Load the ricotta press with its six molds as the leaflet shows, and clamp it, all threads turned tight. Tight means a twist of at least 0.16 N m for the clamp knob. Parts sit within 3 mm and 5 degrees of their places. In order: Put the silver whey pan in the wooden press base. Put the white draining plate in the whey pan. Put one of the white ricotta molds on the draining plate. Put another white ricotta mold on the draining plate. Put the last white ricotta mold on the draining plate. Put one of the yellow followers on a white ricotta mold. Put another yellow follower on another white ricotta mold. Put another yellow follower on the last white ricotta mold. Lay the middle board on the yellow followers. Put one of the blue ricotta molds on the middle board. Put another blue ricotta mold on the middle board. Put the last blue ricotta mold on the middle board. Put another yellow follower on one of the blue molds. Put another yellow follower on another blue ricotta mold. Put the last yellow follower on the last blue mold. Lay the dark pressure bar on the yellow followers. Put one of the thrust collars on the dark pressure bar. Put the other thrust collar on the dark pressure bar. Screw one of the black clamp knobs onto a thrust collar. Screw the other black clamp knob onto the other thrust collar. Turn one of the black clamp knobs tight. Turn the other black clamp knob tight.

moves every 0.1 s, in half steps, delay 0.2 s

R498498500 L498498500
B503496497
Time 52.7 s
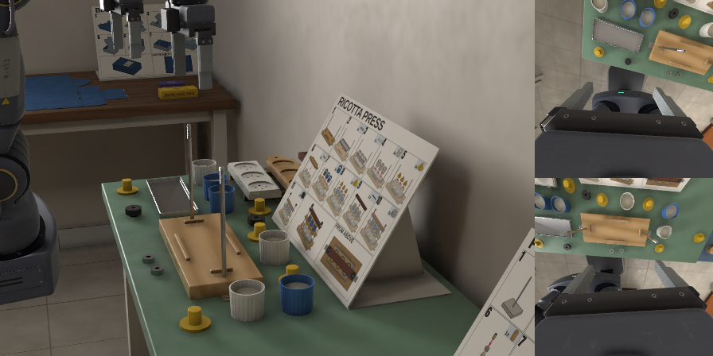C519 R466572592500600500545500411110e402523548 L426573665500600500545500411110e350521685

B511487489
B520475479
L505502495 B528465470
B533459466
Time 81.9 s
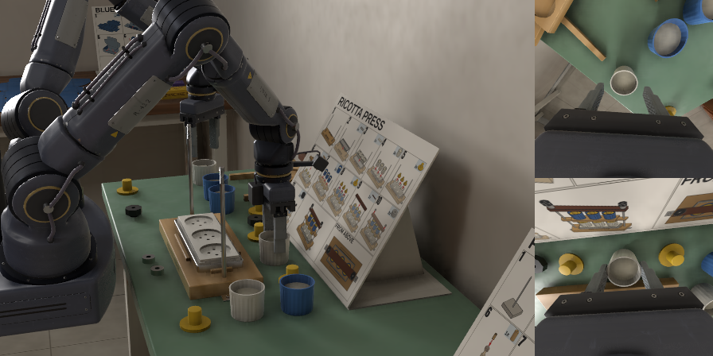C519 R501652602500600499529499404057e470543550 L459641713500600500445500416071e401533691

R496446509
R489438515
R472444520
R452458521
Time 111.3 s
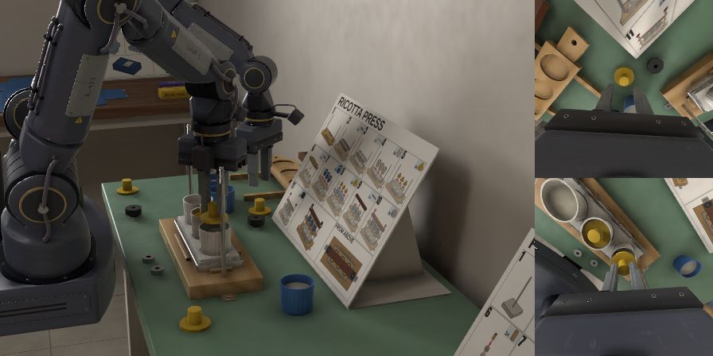C519 R474629587500600500592500460020e442526530 L493643663500600500445500416036e429540678

R498524500 L500548498
R498520500 L500542498
R498514500 L498530499
R498506499 L498514500
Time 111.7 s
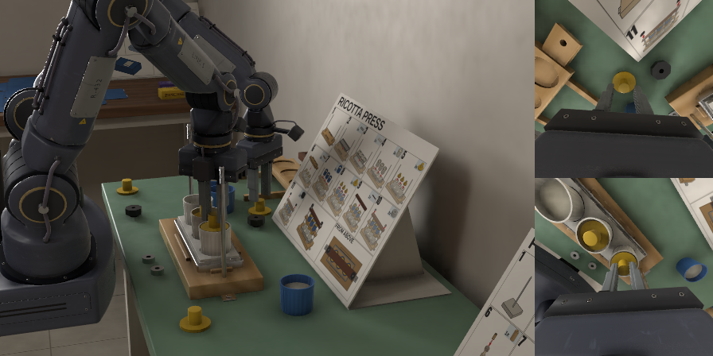C519 R474634587500600500592500460020e446527531 L493653663500600500445500416036e433544678

hold
hold
L498498499500500500475
hold
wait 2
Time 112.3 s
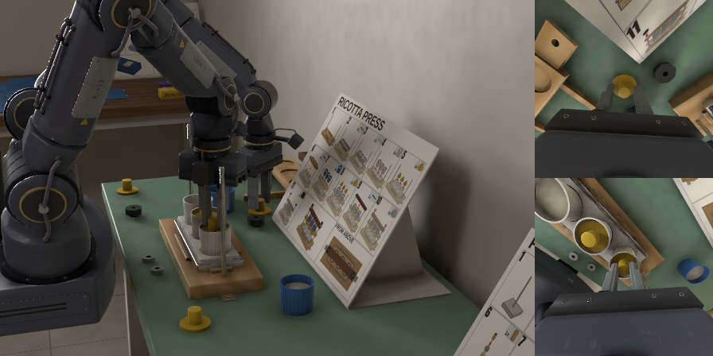C519 R474635587500600500592500461020e447528532 L493656663500600500445500416036e435546678

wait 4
R498500500500500500518
hold
hold
hold
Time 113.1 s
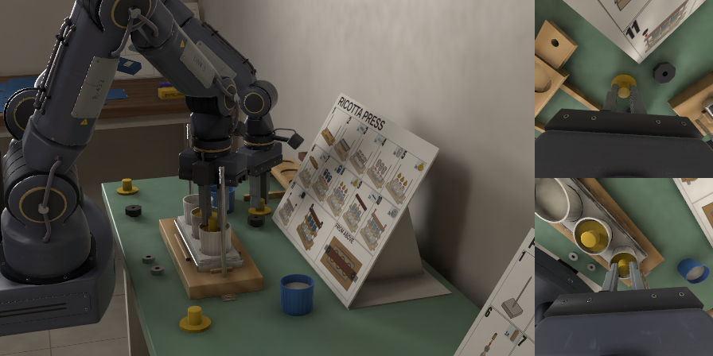C519 R475635587500600500592500460020e447528532 L493655663500600500445500416021e435546678

hold
hold
R498490499 L498490500
R500476498 L498474500
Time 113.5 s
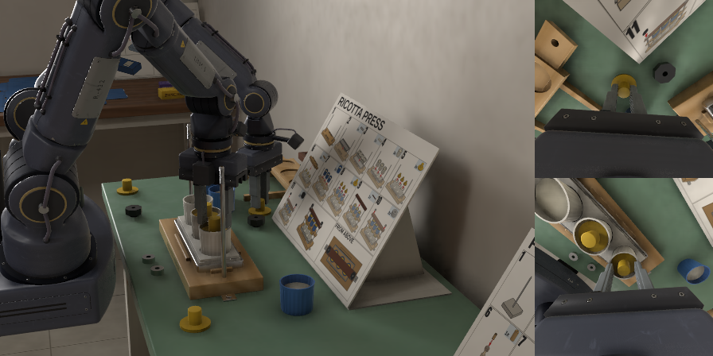C519 R475636587500600500592500461038e447528532 L493656663500600500445500416021e435546678

R508464500 L499452494
R522460505 L499432488
R543454506 L500422475
R562450501 L498426459
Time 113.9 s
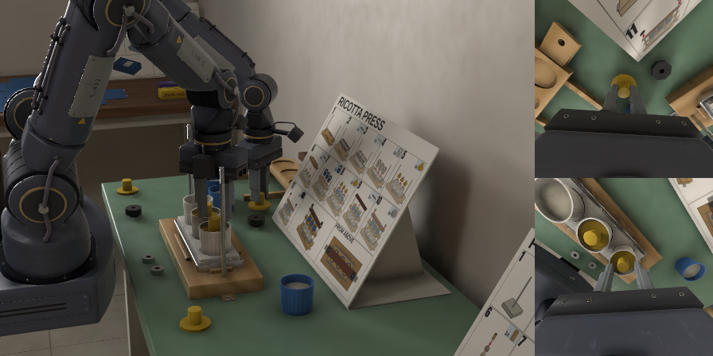C519 R475631587500600500592500460038e445527531 L493650663500600500445500416021e433543678

R571458488500500500533 L489436441
R571478471 L479448425
R572498452 L465458412
R572520436e527520483 L455468406
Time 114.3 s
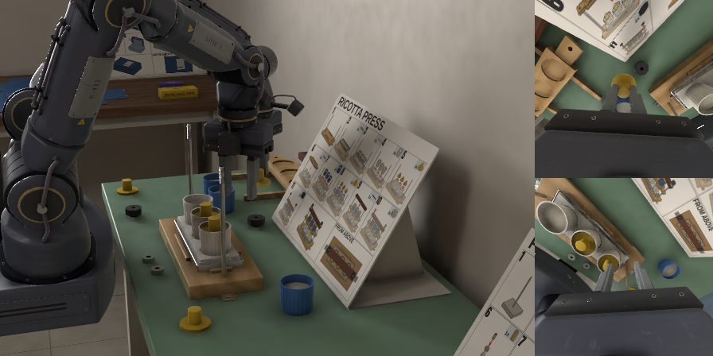C519 R488622587500600500592500461038e446528530 L492635655500600500445500416021e427537674

R563536424e527522478 L445478413
R553548418500500498500 L434486420
R541554417 L426494430
R529556420 L423500443
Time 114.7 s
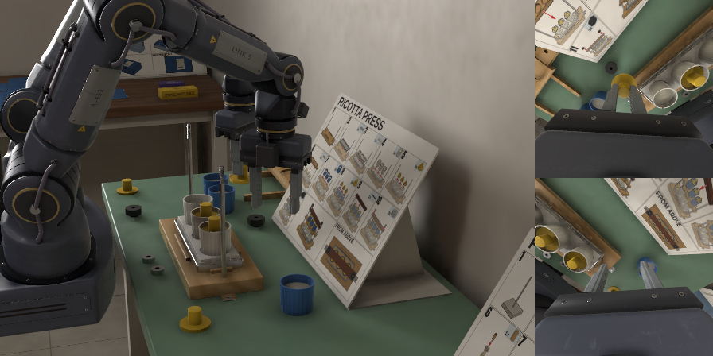C519 R503625573499600500592501461066e451531527 L483628635500600500445500416021e422531667

R516550434 L432504460
R505542455 L446506475
R500526477 L466504488
hold
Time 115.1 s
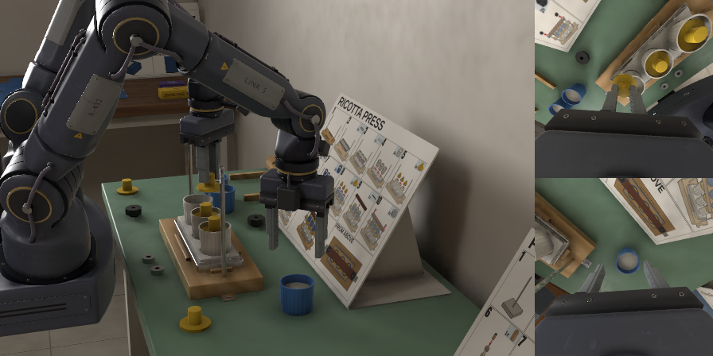C519 R510637557500600500592500461071e454535522 L468628623500600500445500416021e415527663

L496500501
hold
hold
hold
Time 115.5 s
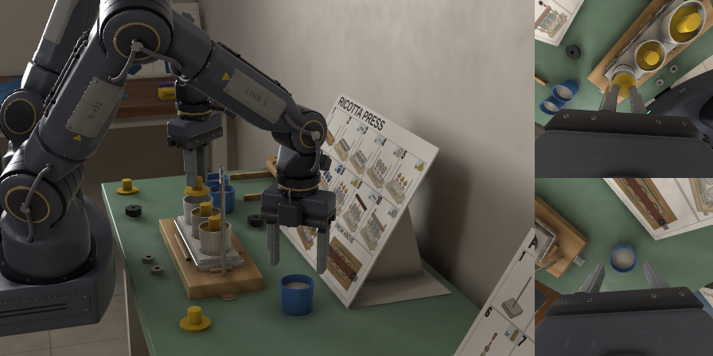C519 R511641554500600500592500461071e455536521 L464629621500600500445500416021e414526663

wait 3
L498508500
L498518500
L498524500
L498526500
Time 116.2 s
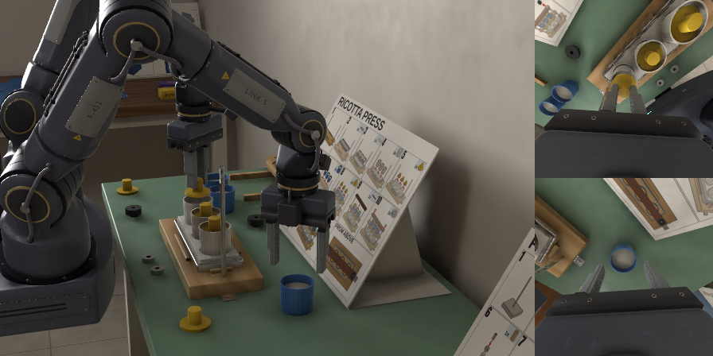C519 R510641554500600500592500461071e455536521 L464630621500600500445500416021e414526663

L498522500
L498516500
hold
hold
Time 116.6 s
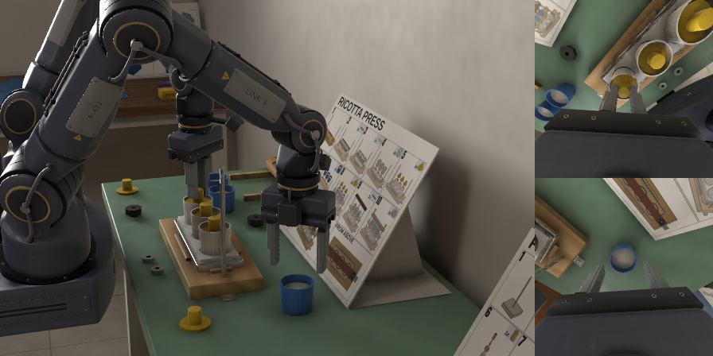C519 R511641554500600500592500461071e455536521 L464635621500600500445500416021e417527662

L498500500500500500518
hold
hold
hold
L498496500
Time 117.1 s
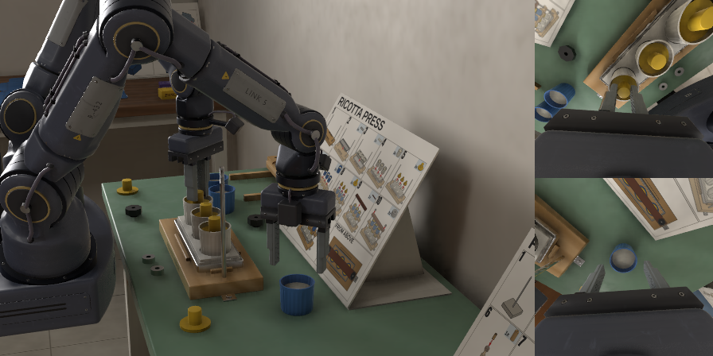C519 R511641554500600500592500461071e455536521 L464636621500600500445500416030e418528662

L498484500
L500472502
L510466506
L524462512500502500500
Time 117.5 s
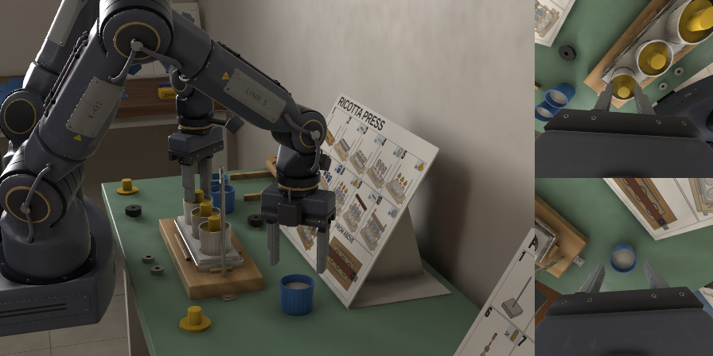C519 R511641554500600500592500461071e455536521 L464634621500600500445500416039e417527662

L542458526500506500500
L557456543500510500500
L563462560500514500500
L562472573500520500540
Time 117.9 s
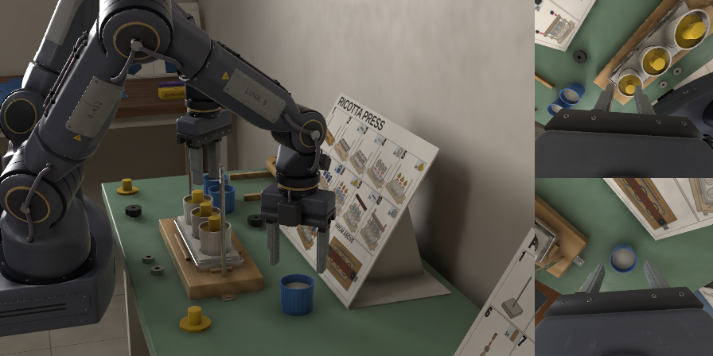C519 R510641554500600500592500461071e455536521 L470626624500600500444500417039e415527664

L559484584500524500540
L556496589500524500540
L550504590501524498540
L549508595501526498535
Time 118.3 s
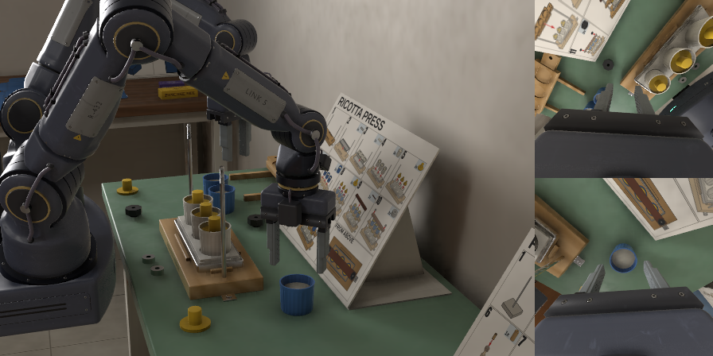C519 R511641554500600500592500461071e455536521 L483620639499600499433499426039e418530670

L544514592500526500500
L543518594500524500500
L539520593501524498500
L537520594501526498500
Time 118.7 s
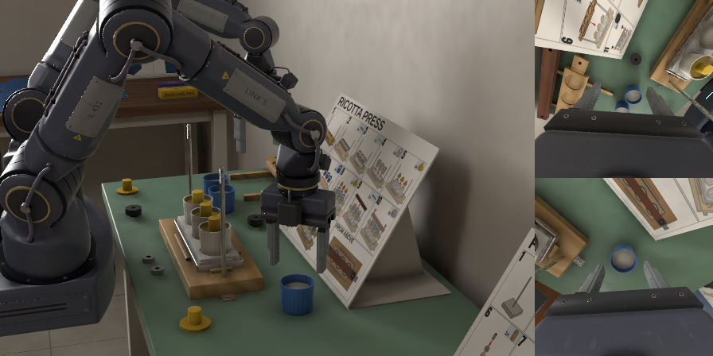C519 R510641554500600500592500461071e455536521 L495622659499600499420499440083e423536676

L535524596500526500500
L534526599500524500500
L530528593501522498500
L528528592501522498500
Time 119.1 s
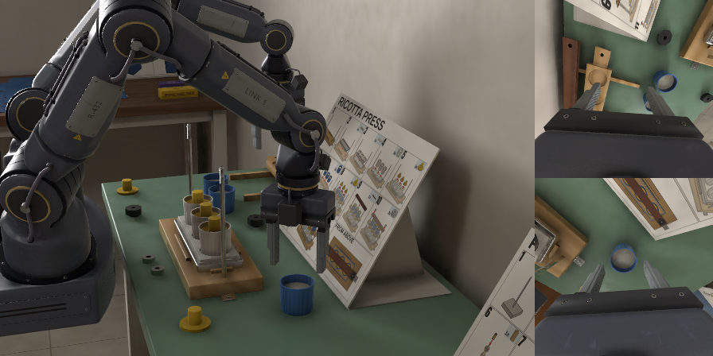C519 R510641554500600500592500461071e455536521 L503627680499600499410499457083e429544684

L522530587502516500500
L519532580502510500500
L511528559500506498500
L505522534
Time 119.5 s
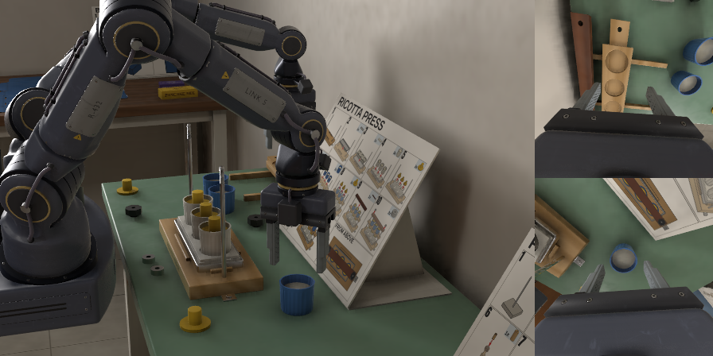C519 R510641554500600500592500461071e455536521 L509633700499600500404499471083e434554690

L500512516
L499502502502500500500
hold
L500498498
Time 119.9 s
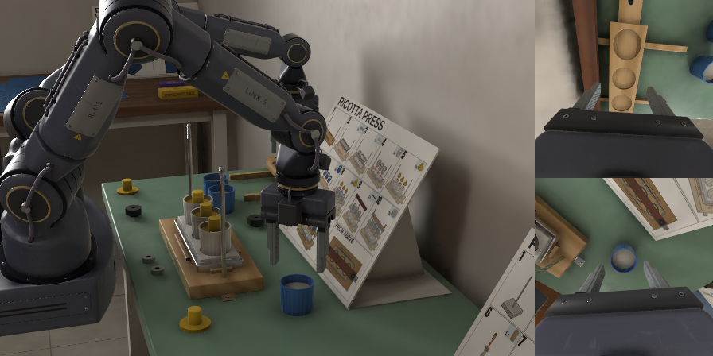C519 R510641554500600500592500461071e455536521 L511639709500600499404500473083e437560693

L498500500
L498510500
L498522499
L498540499
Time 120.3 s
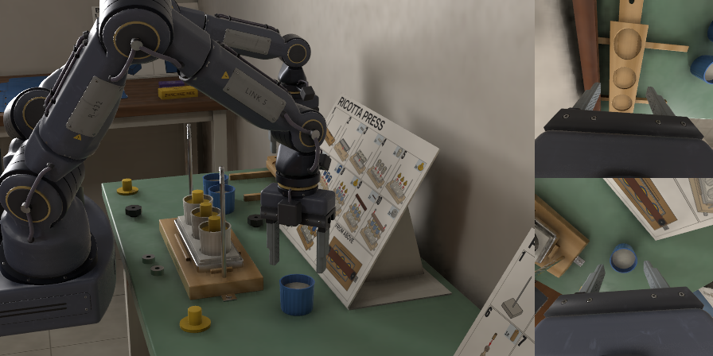C519 R510641554500600500592500461071e455536521 L511639709500600500404500473083e437560693

L498552499
L498554499
L498546500e507526511
L496536501
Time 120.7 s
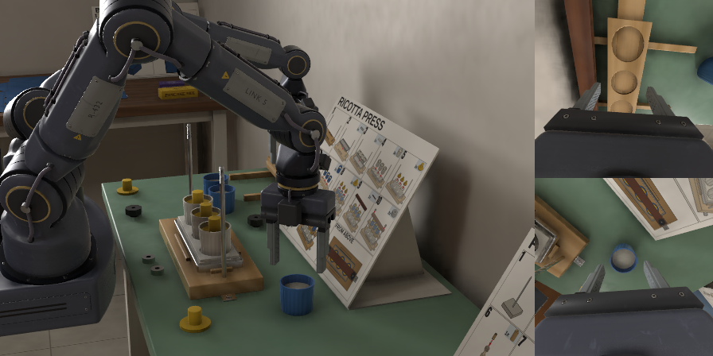C519 R510641554500600500592500461071e455536521 L511647709500600500404500473083e438563694

L498526500
L498512499
hold
hold
